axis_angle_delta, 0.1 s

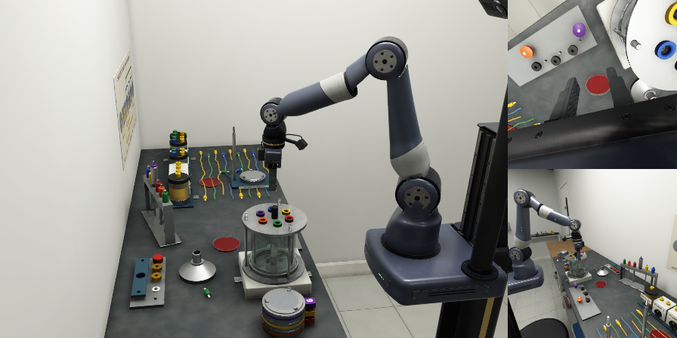R 426 -192 1088, 1 0 -100, 21 98 1, 40. Base. Camera 674 1135 1713, -13 -91 -39, -99 14 0

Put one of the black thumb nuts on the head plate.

position: -0.5 -4.9 -2.8; rotation: 0.00 0.01 -1.00 7.0
base: 0.0 0.0 0.0
